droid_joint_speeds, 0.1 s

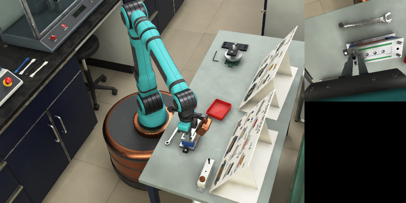R joints 26 -5 114 0 70 -42, 539 -237 71, 0 -1 -100, -28 96 -1, 16. Camera 1250 -1070 1370, -53 49 -69, 75 65 -13

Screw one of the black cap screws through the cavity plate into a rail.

[0.05, 0.10, -0.08, 0.00, -0.01, -0.05, 0.87]
